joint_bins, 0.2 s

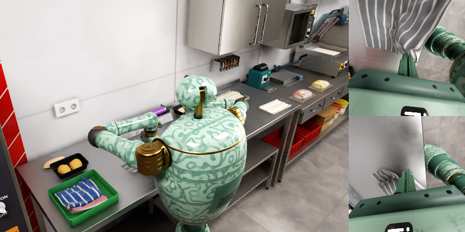R joints 57 65 -62 127 114 -116 6, 346 -283 175, 2 0 -100, -100 -1 -2, 1. L joints 85 14 -94 108 114 -105 38, 347 -3 177, 2 -1 -100, -100 -1 -2, 2. Torso joints 510. Base. Camera -669 768 1105, 64 -59 -48, -67 -75 3

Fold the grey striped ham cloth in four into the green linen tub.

133 129 123 127 130 130 127 0 135 127 122 127 130 137 124 0 144 128 128 128
